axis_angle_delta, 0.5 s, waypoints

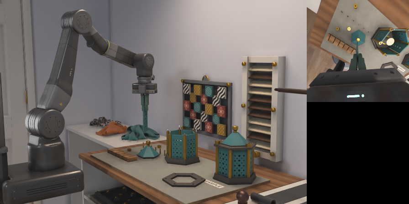R 552 45 1073, 0 0 -100, 64 -77 0, 3. Base. Camera -364 -1486 1325, 53 84 -12, 85 -53 -1

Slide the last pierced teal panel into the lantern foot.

position: 4.9 -9.9 2.8; rotation: 0.00 0.01 1.00 22.4; gripper: 0.0
base: 0.0 0.0 0.0
